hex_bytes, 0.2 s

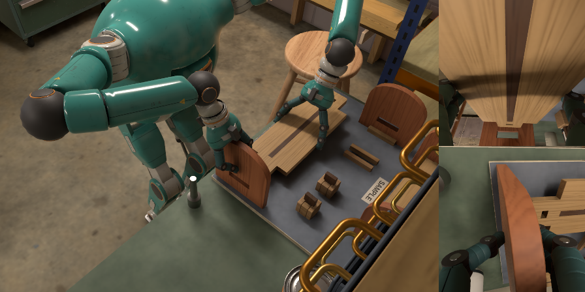R 58 797 621, 36 93 -10, 63 -17 76, 12, tips 0 -16 145, 12 13 147, -12 14 146. L 234 857 784, -34 87 -35, 72 0 -70, 122, tips 0 70 147, 12 -69 147, -12 -69 147. Base. Camera 1767, 1 76 65, 100 -2 0

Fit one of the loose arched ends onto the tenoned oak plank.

7F98137F680B7F97FBFFF8008607B68007A97D18007AB7CF80080080080080080024C800800800800800800800800800800800800
